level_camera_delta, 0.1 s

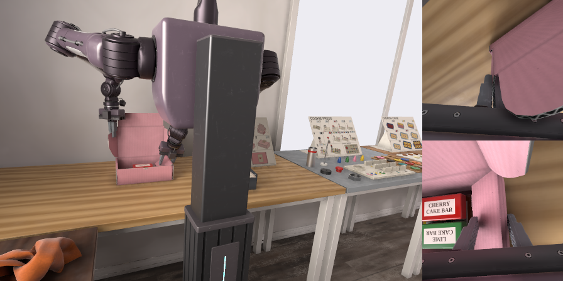R -201 400 1143, -33 86 39, 91 19 37, 45. L -445 264 1113, 2 100 -4, 95 -4 -32, 2. Base. Camera 1261, 1 23 97, 100 -6 0

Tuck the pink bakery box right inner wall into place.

R499502499500500500499 L502501500499501498498 B500500500
